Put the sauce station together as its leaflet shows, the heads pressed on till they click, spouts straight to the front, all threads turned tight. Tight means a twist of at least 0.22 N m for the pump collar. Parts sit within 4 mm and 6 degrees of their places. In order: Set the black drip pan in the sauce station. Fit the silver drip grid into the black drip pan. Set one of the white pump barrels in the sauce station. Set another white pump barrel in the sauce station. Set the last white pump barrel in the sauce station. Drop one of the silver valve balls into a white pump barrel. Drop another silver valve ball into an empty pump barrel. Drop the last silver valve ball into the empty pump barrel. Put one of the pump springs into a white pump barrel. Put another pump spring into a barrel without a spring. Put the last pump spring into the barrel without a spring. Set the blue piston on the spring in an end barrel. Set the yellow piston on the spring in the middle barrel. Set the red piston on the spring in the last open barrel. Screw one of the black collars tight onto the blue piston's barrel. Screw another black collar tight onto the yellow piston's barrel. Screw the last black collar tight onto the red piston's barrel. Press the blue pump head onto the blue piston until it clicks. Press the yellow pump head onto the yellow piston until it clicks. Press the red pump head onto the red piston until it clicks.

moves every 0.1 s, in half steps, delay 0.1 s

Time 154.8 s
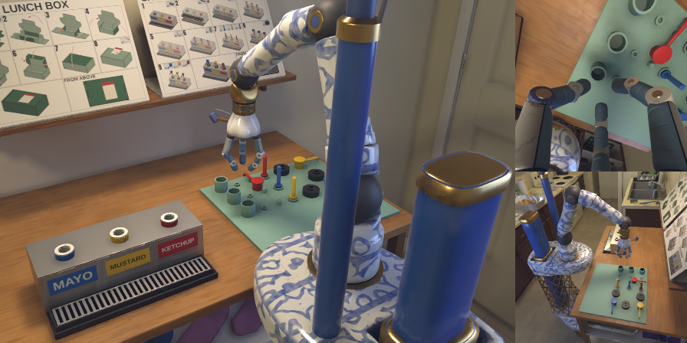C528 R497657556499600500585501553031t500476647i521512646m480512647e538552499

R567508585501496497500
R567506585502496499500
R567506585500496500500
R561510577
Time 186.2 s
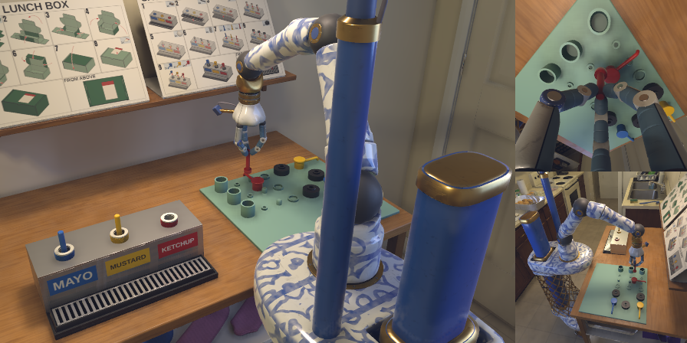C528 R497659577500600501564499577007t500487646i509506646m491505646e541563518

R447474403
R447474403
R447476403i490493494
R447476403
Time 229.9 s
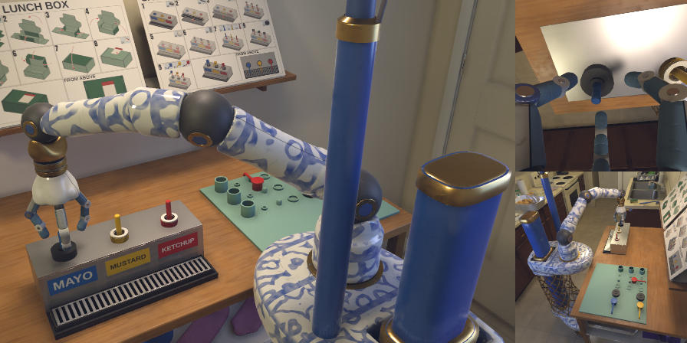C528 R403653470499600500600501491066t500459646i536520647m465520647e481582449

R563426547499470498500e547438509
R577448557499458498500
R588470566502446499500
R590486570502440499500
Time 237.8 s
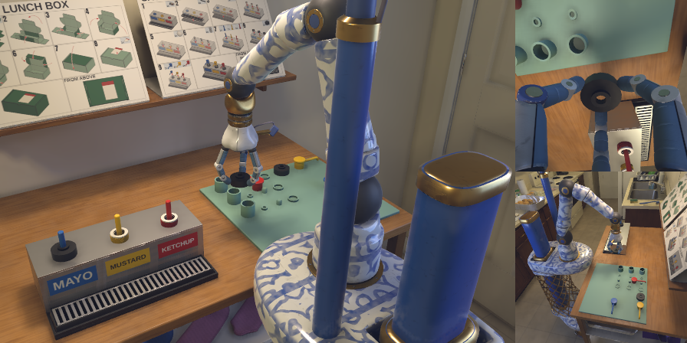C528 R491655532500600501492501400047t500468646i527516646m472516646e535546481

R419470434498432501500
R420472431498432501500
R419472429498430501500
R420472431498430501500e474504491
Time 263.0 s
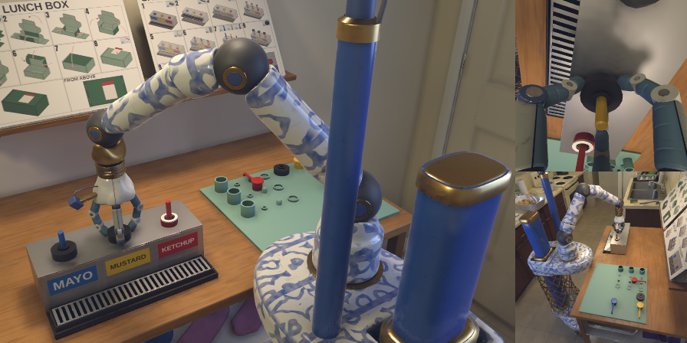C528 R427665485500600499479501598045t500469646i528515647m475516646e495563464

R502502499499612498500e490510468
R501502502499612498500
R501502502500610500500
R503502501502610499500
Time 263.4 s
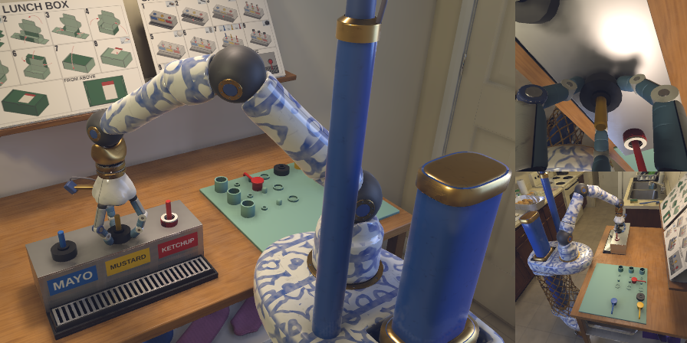C528 R427665485500600499556501583045t500469646i527515646m474515646e494565457

R503502501501610497500
R501502502499612498500
R501502502500612500500
R501502502502604499500t500511497i484495495m512492496
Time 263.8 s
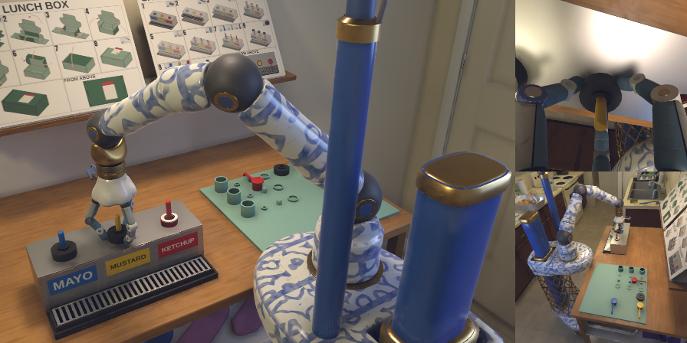C528 R427665485500600499599501516045t500468646i528513646m475516646e493567452

R502502503502566499500i482499495m509489496
R501502502500526500500i482504496m507484496
R502502499500506500500i482508496m506480496
Ri482509496m505479495
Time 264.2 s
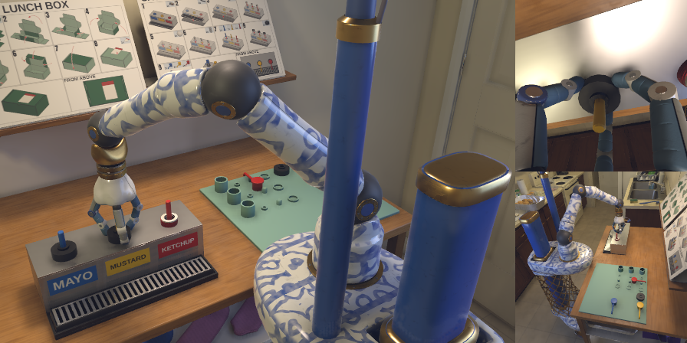C528 R427665485499600500598501478045t500468646i528508646m478522646e492569448

Rt500509497i490499497m506487496
Rt500504499i499496499m501495499
R498502501t500501500i503495500m499501500
Rt500500499i503498500m498502501
Rt500499500i503498500m497501501
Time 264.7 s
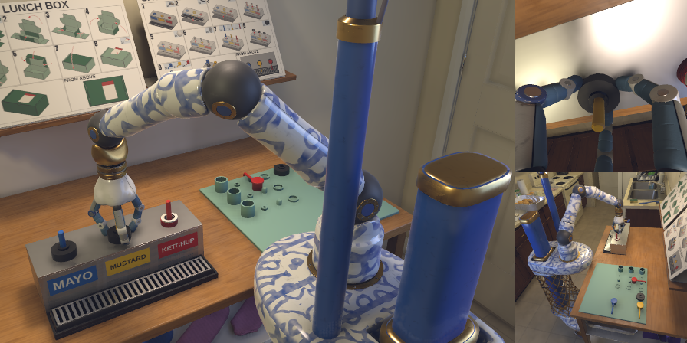C528 R427665485500600500597500477047t500466647i527513646m478523645e492569448

Rt500498500i503498500m497501500
Rt500495500i507502500m494501500
Rt500493500i507506500m491500500
Rt500495500i505508500m491498500
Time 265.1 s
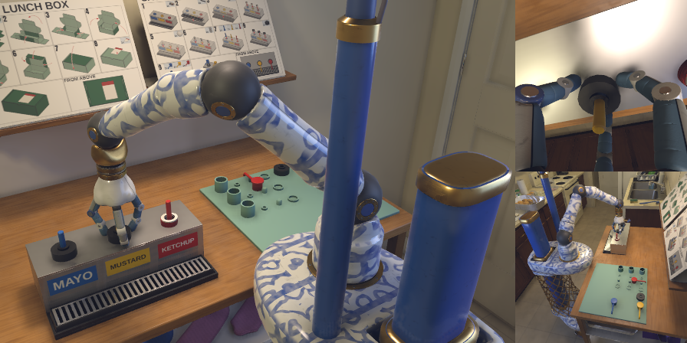C528 R427665485500600500597500477056t500463646i532512646m473524646e492569448

hold
Ri501504500m497498500
hold
R500496500
R500488500
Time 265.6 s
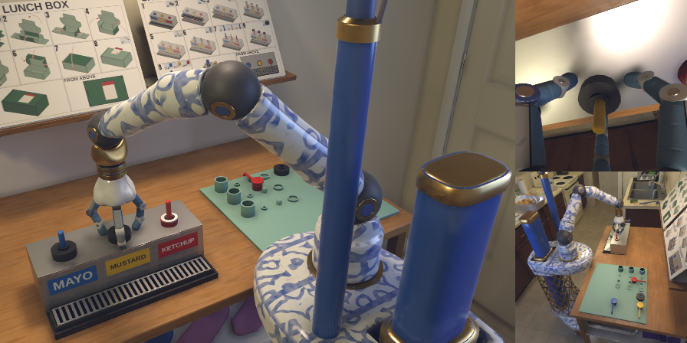C528 R427665485500600500597500477065t500459646i535520646m465521646e492569448

R500474500
R502450503
R507428507500498500500
R520420525500490500500e531470510
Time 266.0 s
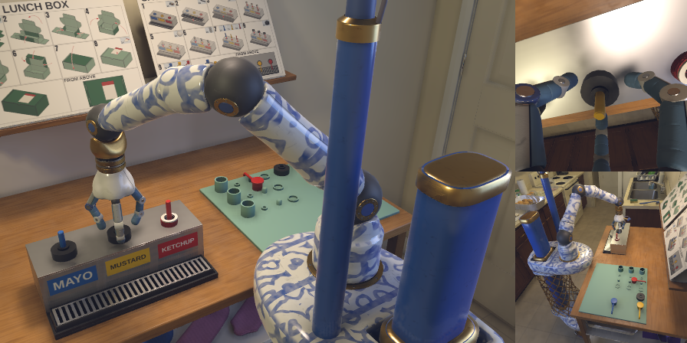C528 R427660485499600500597501477066t500459646i536520646m465521646e494567448

R535424544500478500500
R552444566499462498500
R563466583499448498500
R567486590500434500500
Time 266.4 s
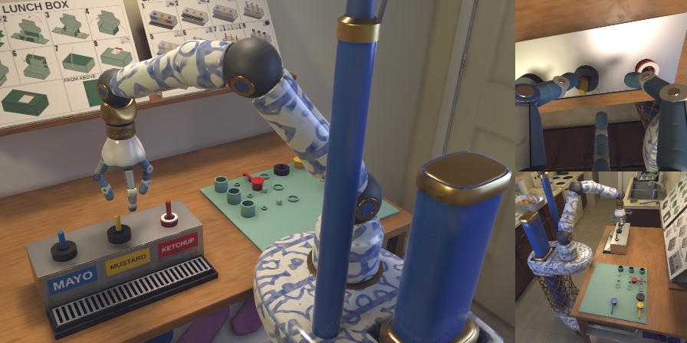C528 R434644494499600500600501493066t500459646i536520646m465521646e501560453

R569498591502426499500
R571508592502424499500
R569516591500424500500
R569522591500424500500
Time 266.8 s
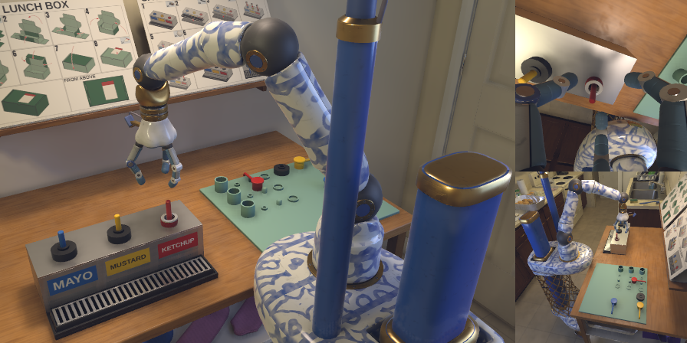C528 R449643513500600500591500542066t500459646i536520646m465521646e508554464

R567524590502424499500
R569526589503422501500
R568526587501424502500
R567526590500424500500
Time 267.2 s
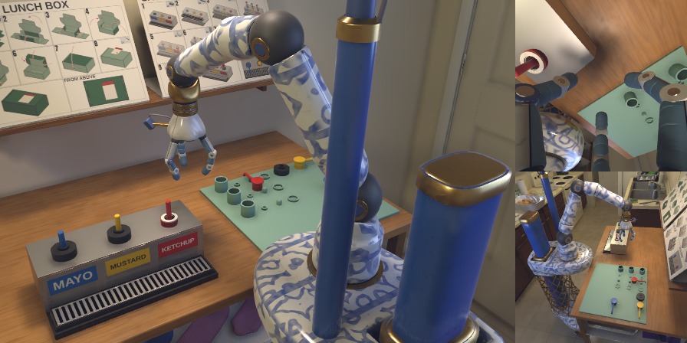C528 R463649532500600500555500584066t500459646i536520646m465521646e511554475

R567528590502424499500
R567528590503422501500
R566526588501424502500e505516557
R567528590500424500500
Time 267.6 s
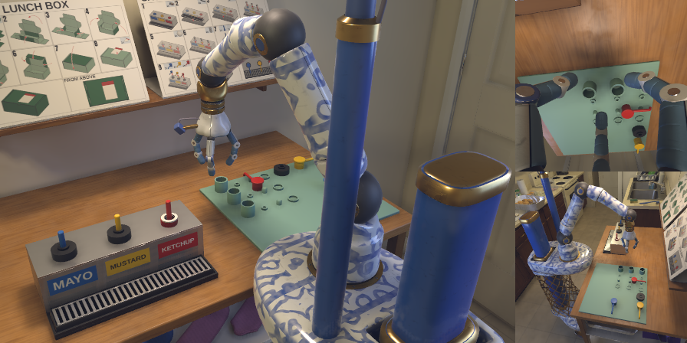C528 R478655551500600500502500600066t500459646i536520646m465521646e513555487

R567528590502424499500
R569528589503424501500
R569526589501422502500
R566526588501424502500
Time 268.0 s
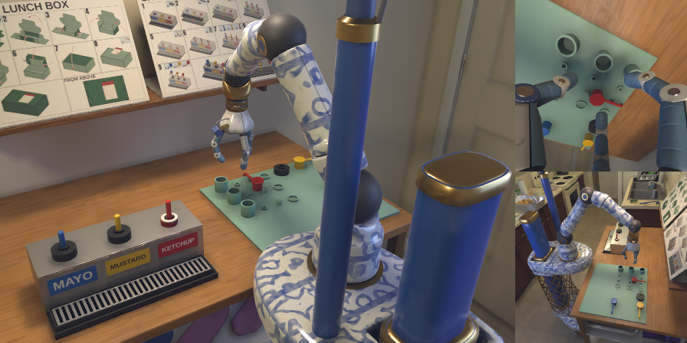C528 R492661570500600500449500586066t500459646i536520646m465521646e515560501

R566528588503424501500
R569528589503424501500
R567528590501428502500
R567528590500440500500
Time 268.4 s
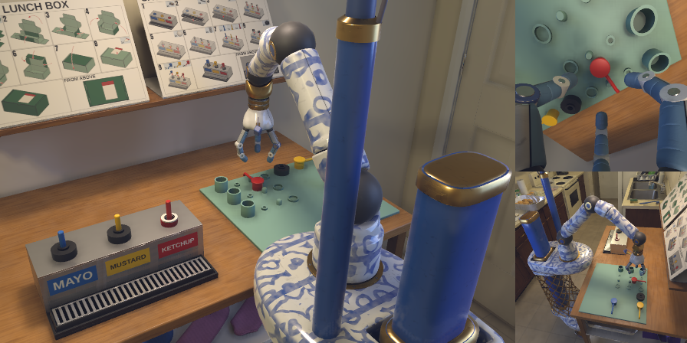C528 R507666588500600500411500546066t500459646i536520646m465521646e522568517

R566528588503452501500
R559528576503470501500
R548530564503486501500
R530530540502494499500
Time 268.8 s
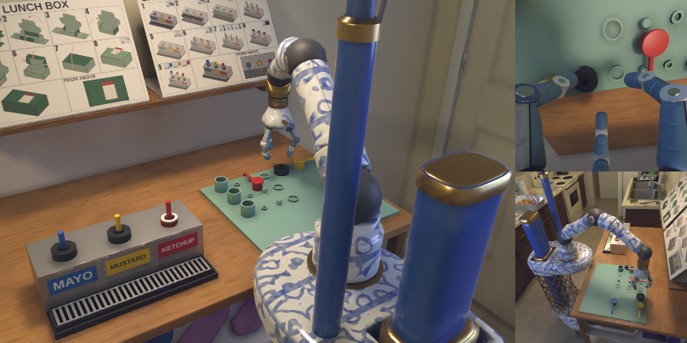C528 R521672606500600499401500512066t500459646i536520646m465521646e530580531

R515524519
R503512505
hold
hold
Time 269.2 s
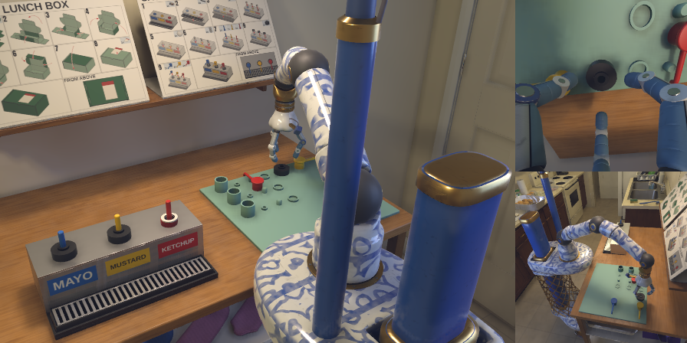C528 R525677612500600499400500510066t500459646i536520646m465521646e532587536

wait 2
R500500500
R500504500501498502500
R502512499501496502500
R501522497500490500500
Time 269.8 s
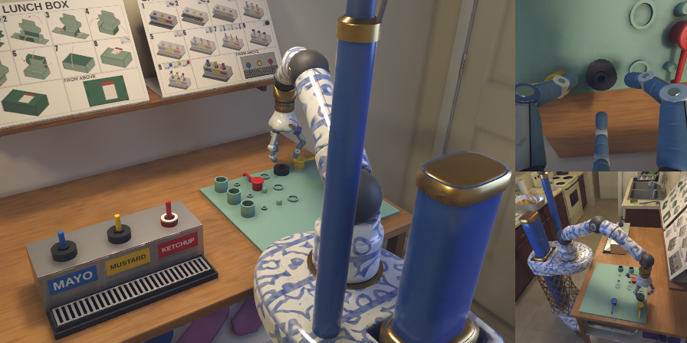C528 R525678612500600500400500509066t500459646i536520646m465521646e532587536

R499534496500482500500
R501538497500480500500e494514506
R503538498
R499532498500496500500
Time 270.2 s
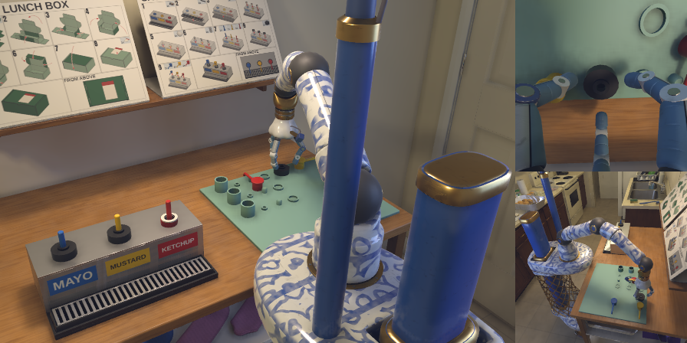C528 R525684611500600500400500499066t500459646i536520646m465521646e532589537

R500524500
R500514500
hold
hold
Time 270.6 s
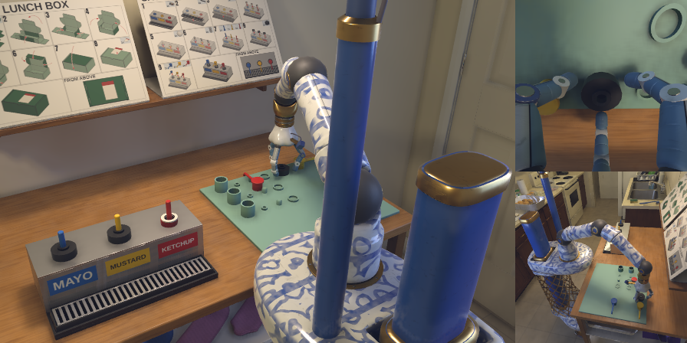C528 R525690611500600500400500497066t500459646i536520646m465521646e531592538

hold
Rt500505500i496498500m503497500
hold
Rt500505500i496498500m504497500
Rt500505500i496498500m504498500
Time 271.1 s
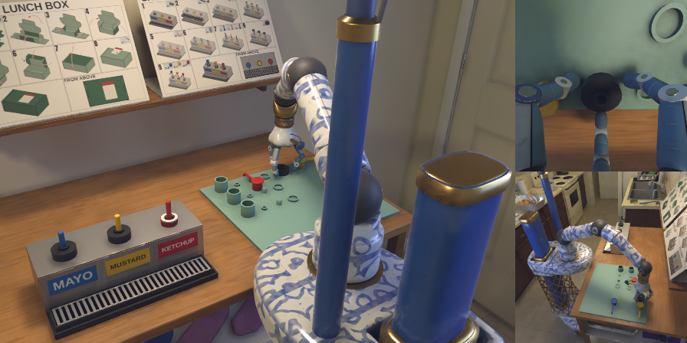C528 R525690611500600500400500497060t500463646i533519646m467519646e531592538

Rt500505500i496498500m504498500
Rt500504500i496498500m504498500
Rt500504500i496498500m503498500
Rt500501500i499500500m501500500
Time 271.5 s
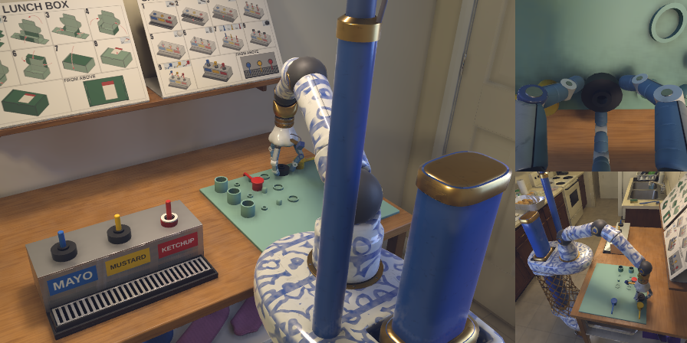C528 R525690611500600500400500497049t500469647i529517647m471517646e531592538

Rt500504499i495497499m505497499
Rt500507498i491494497m509495497
Rt500509497i489493496m511493496
hold
R500494500m510494497
R500484500i490495497
R497468492
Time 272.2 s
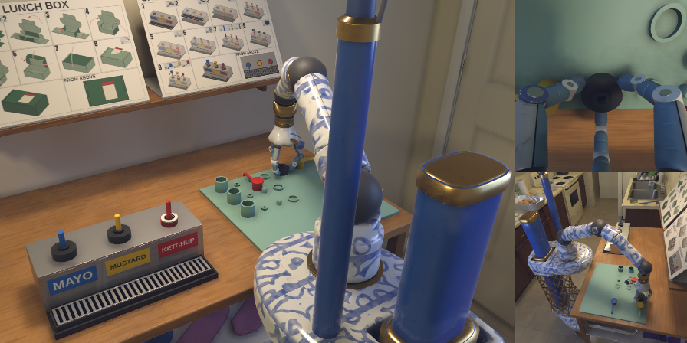C528 R525689611500600500400500497047t500470646i528516646m472516646e531591538

R488452479500496500500
R474444457500486500500
R460448433500472500500
R450456418500456500500
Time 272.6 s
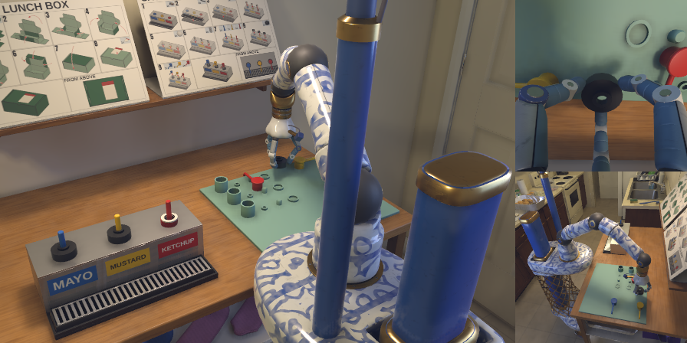C528 R521679605499600500400499490047t500470646i528516646m472516646e531583533

R446462409500440500500
R445468407500428500500
R445470407499424498500
R445470407499424498500
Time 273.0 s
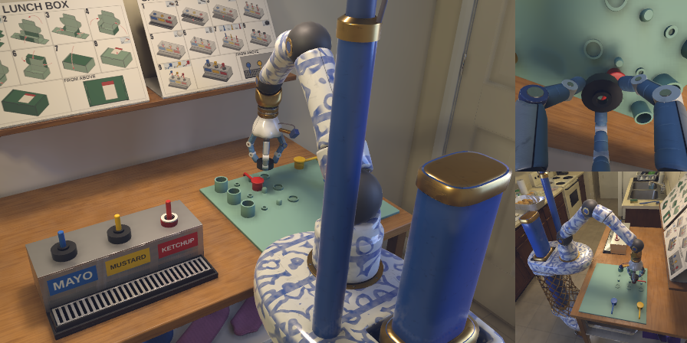C528 R510672586499600501415500448047t500470646i528516646m472516646e530568520

R445468407499424498500
R445468407498424501500
R446470409498424501500
R446470409497424499500
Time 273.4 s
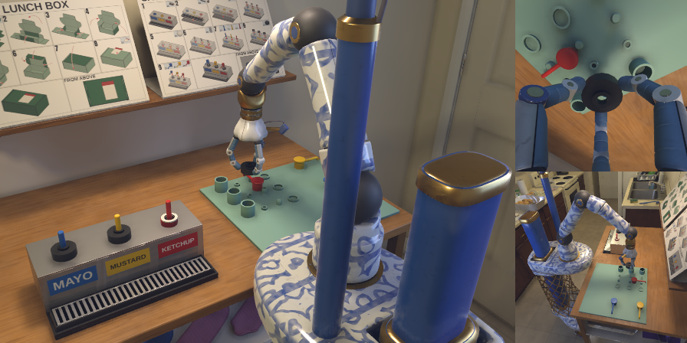C528 R498666567499600501455500411047t500470646i528516646m472516646e531558508

R444470410499424498500
R444470410500424500500
R446470409498424501500
R446468409498424501500
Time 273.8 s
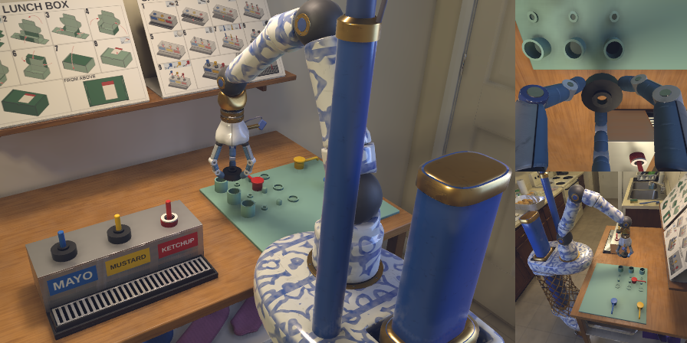C528 R486659548500600501510501400047t500470646i528516646m472516646e532552498

R446470409498426501500
R447470410497426499500
R446470409497426499500
R448472415500428500500
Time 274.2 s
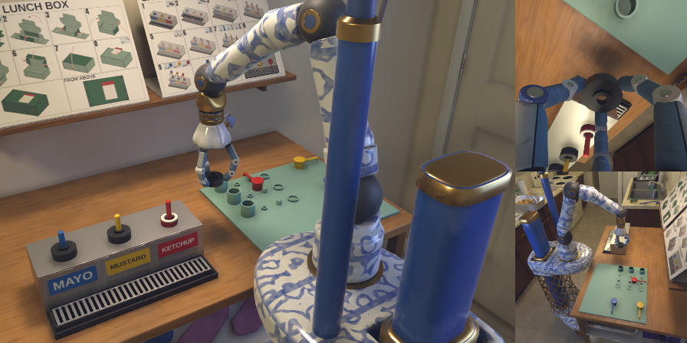C528 R475653528500600500561500421047t500470646i528516646m472516646e533549489

R453476423498436501500t500507498i490494497m511495497
R457476425498442501500e506502508
R453474423498448501500e508506523
R451472420498454501500e498508523
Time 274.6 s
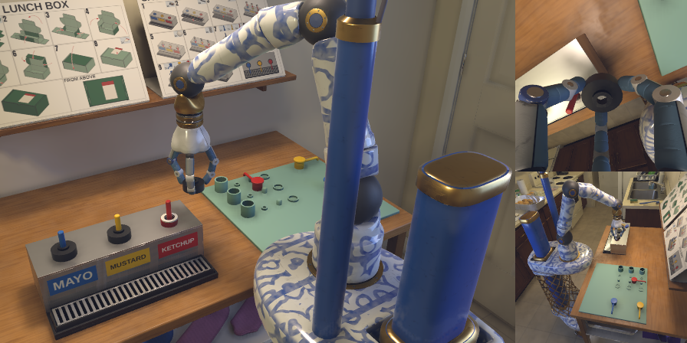C528 R465648511500600500590500456047t500470646i528516646m472516646e533548486

R453480423498468501500e486508514
R461490435498484501500
R474502457498494501500
R488512479
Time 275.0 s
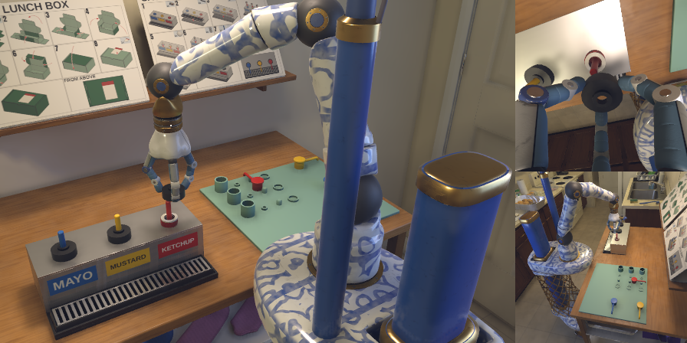C528 R456644497500600500597500475047t500470646i528516646m472516646e531549489

R496510493
hold
hold
hold
R498506508
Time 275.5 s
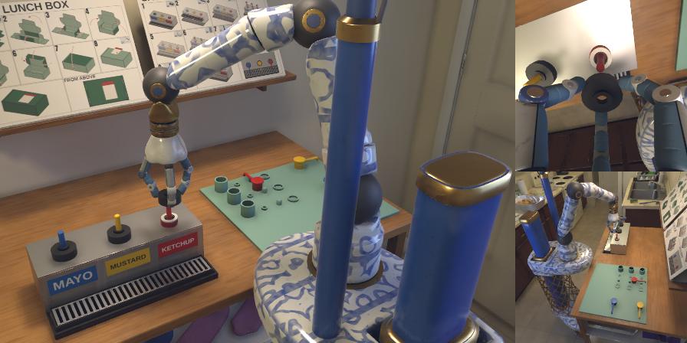C528 R454646495500600499597500475047t500470646i528516646m472516646e529550490

R494512516
R491520526
R488528529
R492530520
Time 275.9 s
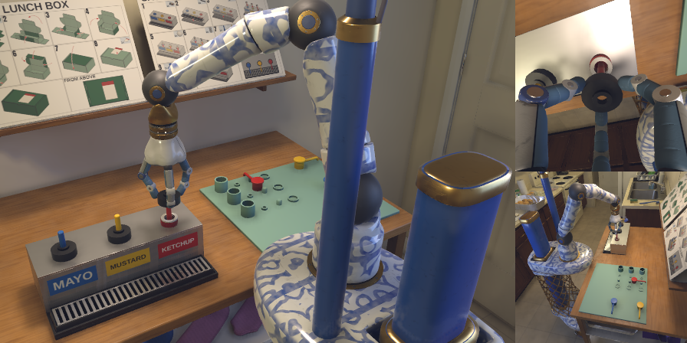C528 R453649499500600499597500475047t500470646i528516646m472516646e527552493

R496526508
R501522502
R500518500
hold
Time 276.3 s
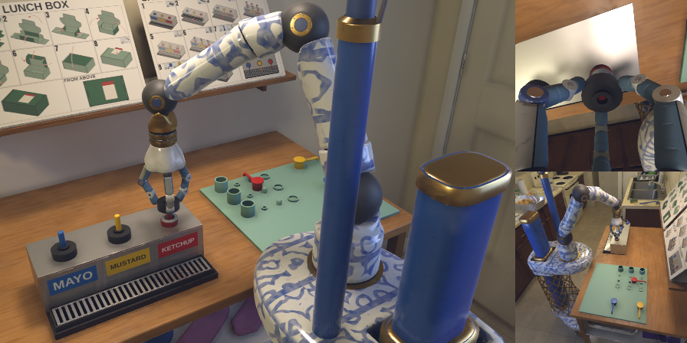C528 R452655501500600499597500475047t500470646i528516646m472516646e525554496

R500502500
hold
hold
R500506500
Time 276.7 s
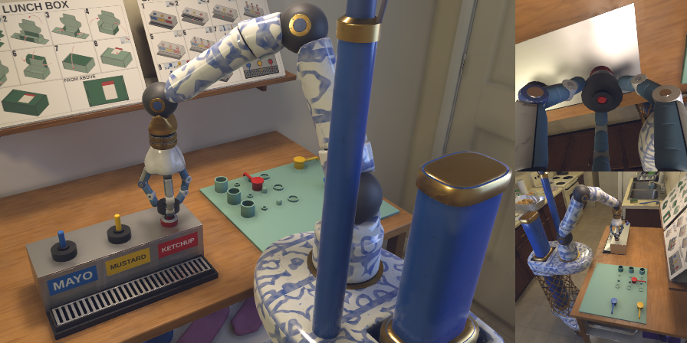C528 R452655501500600499597500475047t500470646i528516646m472516646e524554497

R500514500i489495497m510494497
R500522500
R500526500
R502524499
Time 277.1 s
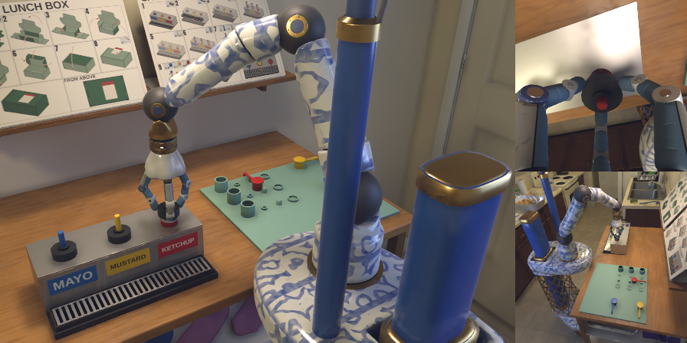C528 R452659501500600499597500475047t500470646i528516646m472516646e523555498

R502518499500508500500
R500510500500546500500
R503504501500588500500
R503502501500608500500
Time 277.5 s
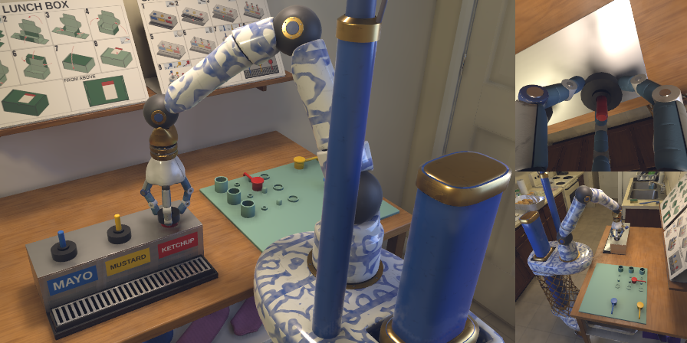C528 R452662501500600499589500455047t500469647i528516646m473516646e521556498

R502502499500614500500
R502502499500616500500
R502502499500616500500
R504502499499614498500
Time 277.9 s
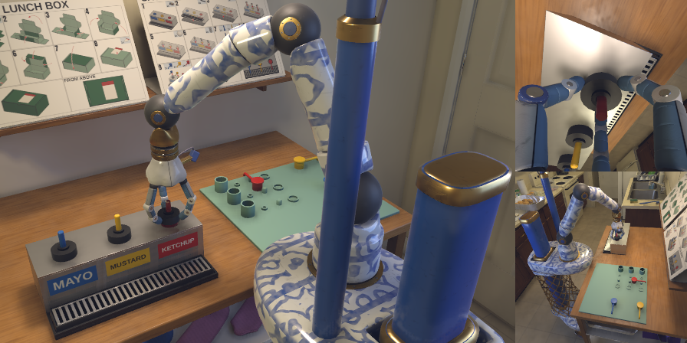C528 R452662501499600500528500404047t500468647i527516646m473515646e520554492

R504502499499614498500
R502502499499614498500
R502502499500616500500
R502502499499616498500
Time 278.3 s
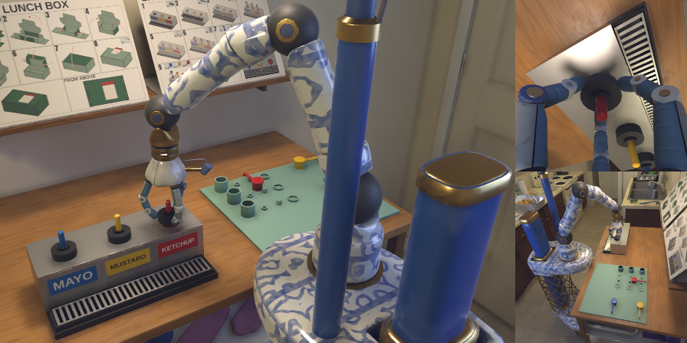C528 R452662501499600500449499414047t500469647i527516646m472515646e519553487

R502502499499616498500
R503502501499614498500
R503502501501616497500
R502502499499614498500
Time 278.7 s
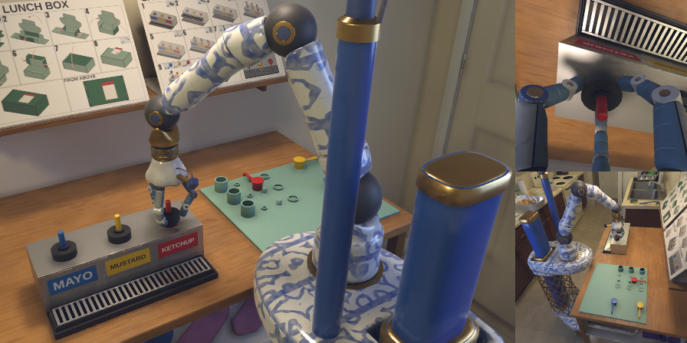C528 R453662501499600501402499480047t500469646i527516646m472516646e517552483

R502504499500614500500
R503504501500616500500i490494496
R503502501499616498500
R501502502499616498500
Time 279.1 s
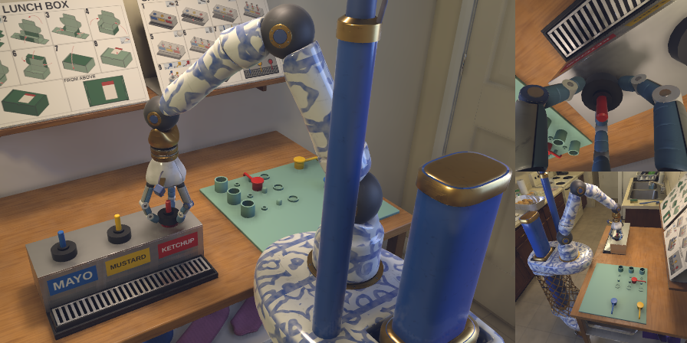C528 R453662501500600501419499559047t500469646i528516646m473517646e516552479

R501504502499616498500
R502502499500616500500m508493497
R503502501500614500500
R503502501500614500500
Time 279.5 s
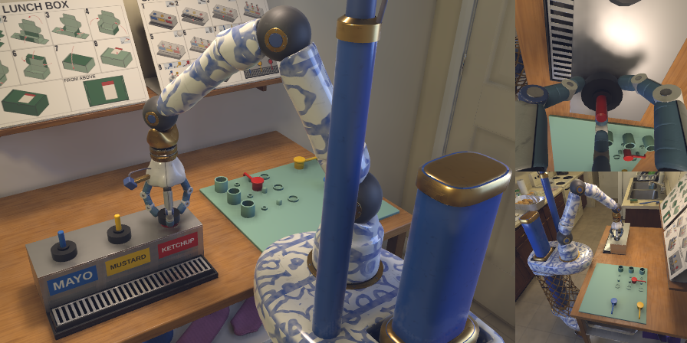C528 R452662501500600501489499599047t500469646i529515646m473516646e514552476

R503502501497614499500
R503504501497614499500
R503504501500614500500
R503502501502614499500t500509497i489496497m507495498
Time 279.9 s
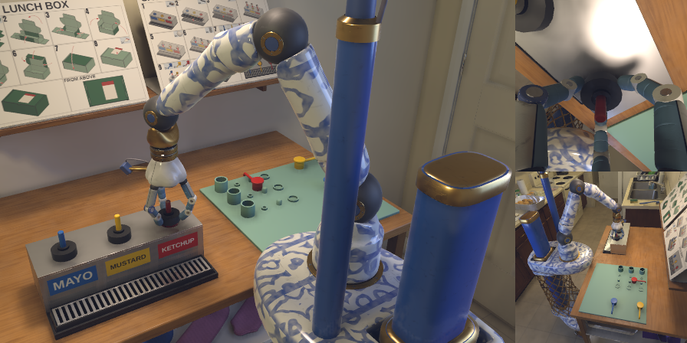C528 R452663501500600499565500576047t500468647i528515646m473515645e513553473

R503502501500616500500
R503504501499616498500
R503502501499612498500
R503502501500596500500
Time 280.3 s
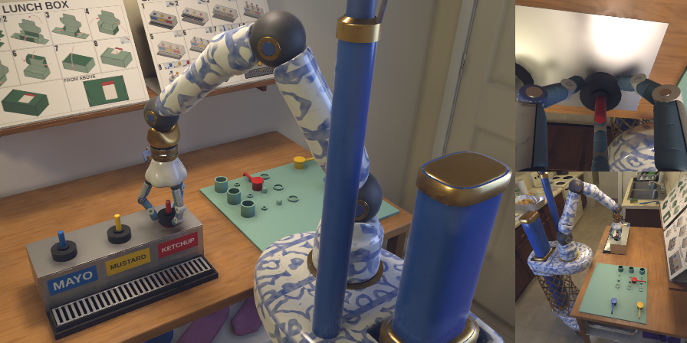C528 R452663501500600499600500503047t500468647i528515646m472514645e511553469

R503504501500580500500e490504475
R504504499499570498500e476512453
R503504501501550497500i492496497e474514447
R503502501502524499500
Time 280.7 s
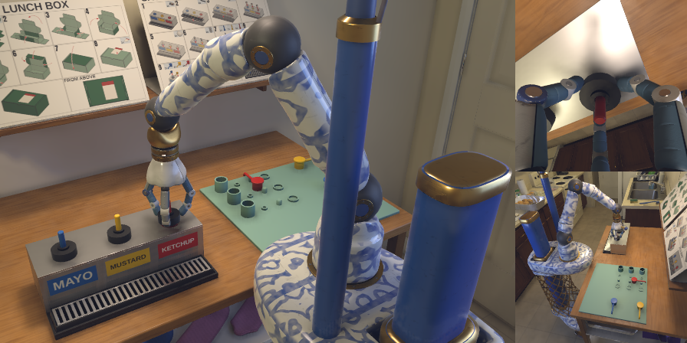C528 R452663501499600499586500450047t500468646i526515646m471514646e509554463

hold
hold
Rt500507498i495496498m507498498
Rt500502500i499499500m502499500e494504492
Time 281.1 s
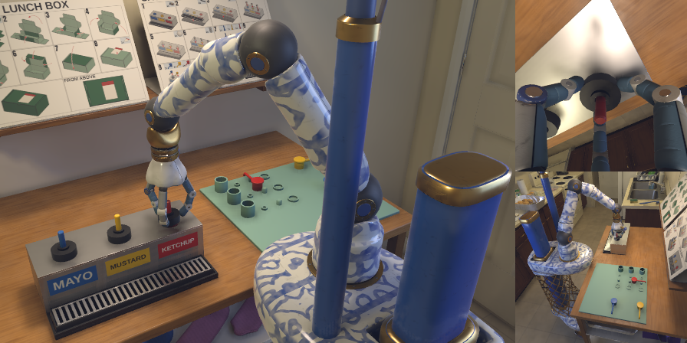C528 R452663501499600499583500445047t500468646i526515645m471514646e507555460

Rt500499500i501500500m499500500
Rt500499500i501501500m499501500
Rt500498500i502501500m499501500
Rt500498500i502502500m498501500
